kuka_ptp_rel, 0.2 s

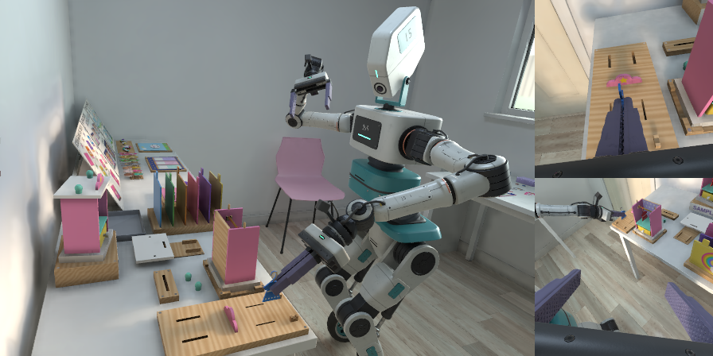R joints 81 43 -24 123 -69 93 39, 346 -81 1178, 23 73 -64, 77 -54 -35, 128. L joints 100 82 -123 97 35 -27 -112, 584 540 842, 78 18 -60, 22 -98 0, 2. Torso joints 295. Base. Camera 784 1212 1305, -22 -93 -29, -98 20 9

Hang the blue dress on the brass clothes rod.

L: PTP_REL {A1 0.89, A2 2.94, A3 2.36, A4 10.36, A5 -2.88, A6 -8.44, A7 2.57}
L: GRIP(0.2)
